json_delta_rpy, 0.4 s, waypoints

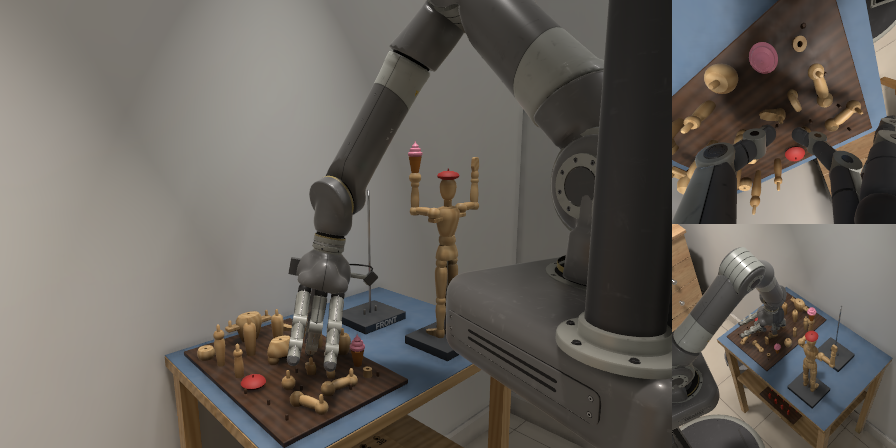R 491 225 78, -2 23 -97, -94 33 9, 21, tips 0 -23 176, 30 123 159, 0 21 178, -30 123 159. Camera -278 472 454, 91 -36 -19, -37 -93 -3

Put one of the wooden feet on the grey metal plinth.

{"arm": {"position": {"x": 0.3, "y": 0.9, "z": -27.5}, "rotation": {"roll": 0.0, "pitch": -0.2, "yaw": 0.0}, "grip": 0.14, "thumb": {"thumb_x": 0.0, "thumb_y": 0.2, "thumb_z": 0.1}, "index": {"index_x": 0.0, "index_y": 3.1, "index_z": -3.1}, "middle": {"middle_x": 0.0, "middle_y": 0.4, "middle_z": 0.1}, "ring": {"ring_x": 0.0, "ring_y": 3.1, "ring_z": -3.1}}}
